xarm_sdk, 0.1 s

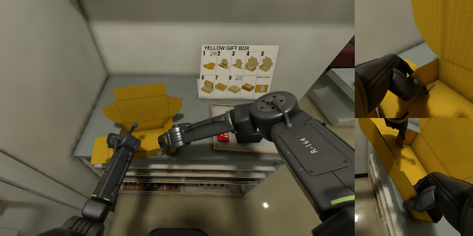R 471 57 803, -13 -2 -99, 81 57 -12, 15, tips 15 30 103, 17 56 106, 3 59 105, -10 61 102, -31 101 74. L 533 276 796, 46 1 -89, -16 -98 -9, 0, tips 18 -30 91, 16 -42 91, 6 -38 53, -9 -36 47, -18 -35 42. Base. Camera 129 1 1458, 63 0 -78, 0 -100 0
right.set_servo_cartesian([471.3, 56.8, 803.0, -172.9, -3.2, 124.9])
right.set_gripper_position(158)
right.move_thumb(15.0, 29.7, 103.2)
right.move_index(17.5, 56.0, 105.7)
right.move_middle(3.3, 58.5, 105.1)
right.move_ring(-10.1, 60.7, 101.8)
right.move_little(-30.5, 101.2, 74.2)
left.set_servo_cartesian([533.0, 276.5, 796.3, -174.1, -26.9, -11.8])
left.set_gripper_position(0)
left.move_thumb(18.1, -30.5, 90.5)
left.move_index(16.3, -41.7, 91.3)
left.move_middle(5.9, -37.9, 53.0)
left.move_ring(-8.6, -36.0, 47.1)
left.move_little(-18.3, -35.3, 42.4)
base.move(0.0, 0.0, 0.0)

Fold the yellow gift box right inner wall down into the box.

right.set_servo_cartesian([473.0, 50.4, 798.7, -172.3, -0.6, 125.4])
right.set_gripper_position(144)
right.move_thumb(14.6, 31.0, 102.9)
right.move_index(17.5, 56.4, 105.7)
right.move_middle(3.3, 57.6, 105.0)
right.move_ring(-10.2, 60.3, 101.6)
left.set_servo_cartesian([533.4, 276.6, 795.4, -174.0, -26.9, -11.8])
left.set_gripper_position(4)
left.move_thumb(19.7, -46.5, 80.5)
left.move_index(19.6, -26.9, 79.5)
left.move_middle(5.9, -37.3, 53.3)
left.move_ring(-9.1, -35.4, 46.9)
left.move_little(-17.7, -34.6, 43.1)
